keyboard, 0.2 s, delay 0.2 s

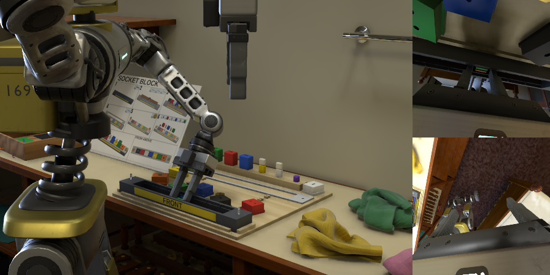R 41 132 834, 0 100 0, 0 0 -100, 110. L -68 536 1509, -39 82 -43, 73 0 -68, 37. Base. Camera 1361, 0 24 97, 100 0 0

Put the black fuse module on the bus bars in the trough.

L> z13
